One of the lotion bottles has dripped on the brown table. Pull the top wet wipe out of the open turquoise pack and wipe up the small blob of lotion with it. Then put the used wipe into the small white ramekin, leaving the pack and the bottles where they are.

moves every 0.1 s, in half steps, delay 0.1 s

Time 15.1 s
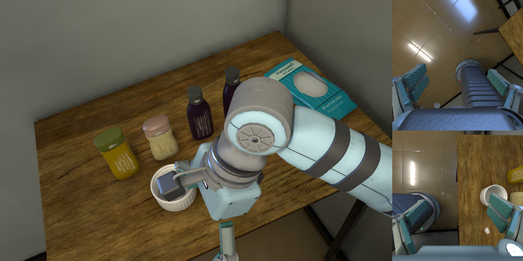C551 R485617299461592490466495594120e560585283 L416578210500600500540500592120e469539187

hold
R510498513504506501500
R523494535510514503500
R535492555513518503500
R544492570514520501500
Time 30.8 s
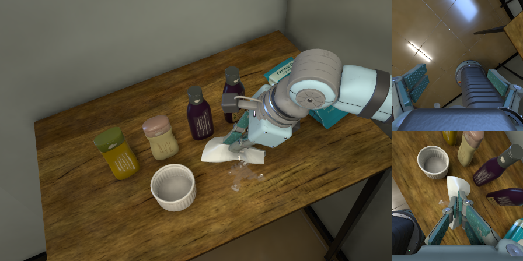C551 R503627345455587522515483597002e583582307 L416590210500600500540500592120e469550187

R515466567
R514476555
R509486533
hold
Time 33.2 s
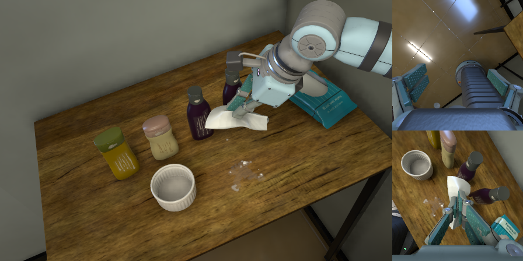C551 R506621357455587522515483597002e583576313 L416590210500600500540500592120e469550187

hold
hold
hold
hold
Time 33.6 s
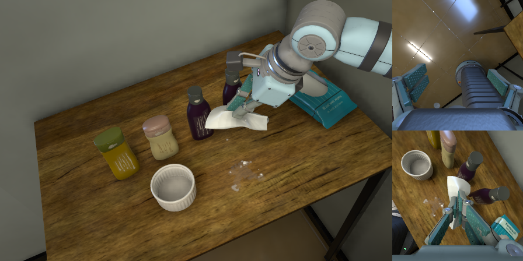C551 R506621357455587522515483597002e583576313 L416590210500600500540500592120e469550187

hold
hold
hold
hold
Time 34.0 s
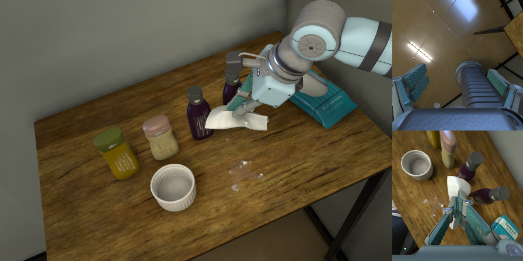C551 R506621357455587522515483597002e583576313 L416590210500600500540500592120e469550187

hold
hold
hold
hold
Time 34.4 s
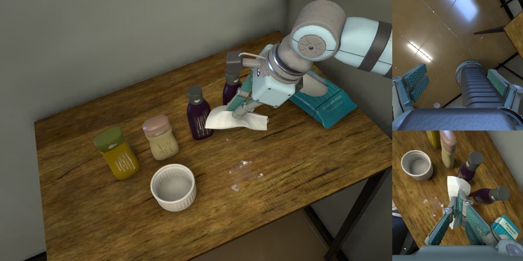C551 R506621357455587522515483597002e583576313 L416590210500600500540500592120e469550187

hold
hold
hold
hold
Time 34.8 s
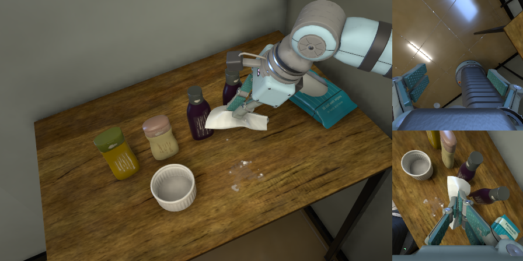C551 R506621357455587522515483597002e583576313 L416590210500600500540500592120e469550187

hold
hold
hold
hold
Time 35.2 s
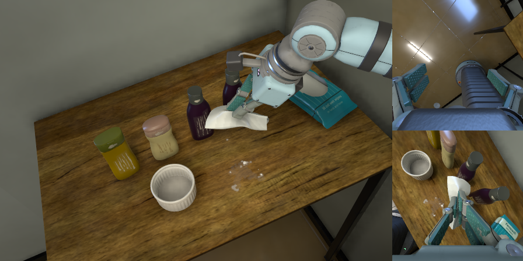C551 R506621357455587522515483597002e583576313 L416590210500600500540500592120e469550187

hold
hold
hold
hold
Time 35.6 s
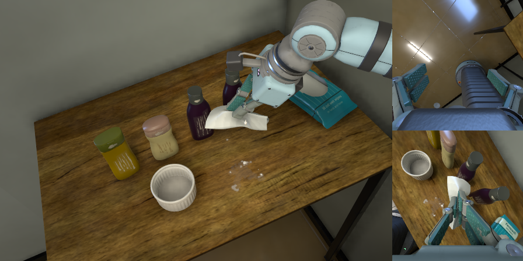C551 R506621357455587522515483597002e583576313 L416590210500600500540500592120e469550187

hold
hold
hold
hold
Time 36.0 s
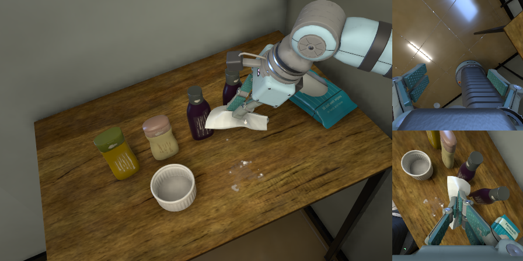C551 R506621357455587522515483597002e583576313 L416590210500600500540500592120e469550187

hold
hold
hold
R494522482500498497500
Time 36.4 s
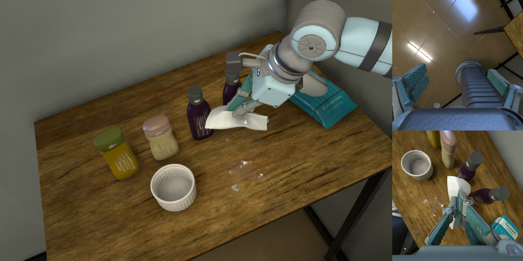C551 R506621357455587522515483597002e583576313 L416590210500600500540500592120e469550187

R490546465498496496500
R489562460498496496500
R489568463498496496500
R492570472
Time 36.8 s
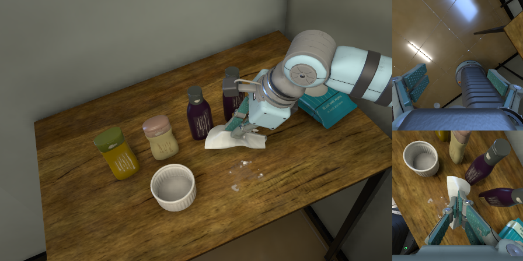C551 R503634349457588519512484598002e579584307 L416590210500600500540500592120e469551187

R495566481
R497560487
R500552490
R500534490
